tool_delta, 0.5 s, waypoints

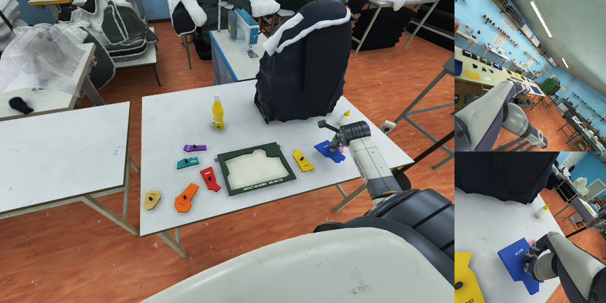R 464 636 512, 0 100 -1, 57 0 82, 1, tips 15 38 124, 23 53 125, 5 54 125, -10 42 56, -22 41 51. L -659 75 -186, -98 15 -9, -7 12 99, 96, tips 15 12 123, 21 -106 124, 4 -106 125, -13 -107 122, -28 -104 102. Head -24 52. Camera 710, 0 79 61, 100 0 0

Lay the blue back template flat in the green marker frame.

R530466494498501463499t499506498i500496499m501496498r500500500l500500500 L500500500 E500500
